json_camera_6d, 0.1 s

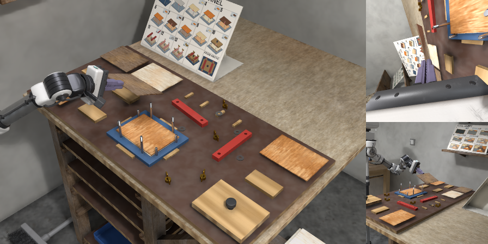R -204 -119 1406, 65 -9 76, -29 89 35, 1. Base. Camera 1837, 0 -77 -63
{"arm": {"position": [-0.204, -0.119, 1.406], "rotation": [0.706, 0.446, -0.550, -0.289, 0.891, 0.351], "gripper": 0.001}, "base": [0.000, 0.000, 0.000]}

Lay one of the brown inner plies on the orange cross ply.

{"arm": {"position": [-0.187, -0.094, 1.360], "rotation": [0.706, 0.445, -0.550, -0.313, 0.894, 0.322], "gripper": 0.000}, "base": [0.000, 0.000, 0.000]}
